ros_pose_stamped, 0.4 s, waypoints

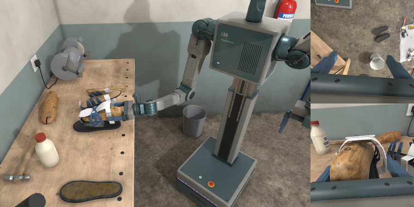R 624 -424 99, 69 -72 -10, -72 -69 4, 97. L 450 379 312, 0 0 -100, 0 100 0, 110. Camera 1165 358 856, -60 -52 -61, -66 75 0
right_pose: {position: {x: 0.6243, y: -0.4245, z: 0.0987}, orientation: {x: 0.687, y: -0.279, z: 0.612, w: 0.274}}
right_gripper: {position: 0.0974}
left_pose: {position: {x: 0.4502, y: 0.3787, z: 0.3124}, orientation: {x: 0.000, y: -1.000, z: 0.000, w: 0.001}}
left_gripper: {position: 0.1100}

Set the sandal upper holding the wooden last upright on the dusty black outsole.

right_pose: {position: {x: 0.6435, y: -0.4471, z: 0.0612}, orientation: {x: 0.682, y: -0.288, z: 0.617, w: 0.266}}
right_gripper: {position: 0.0880}
left_pose: {position: {x: 0.4499, y: 0.3797, z: 0.3122}, orientation: {x: 0.000, y: -1.000, z: 0.000, w: 0.000}}
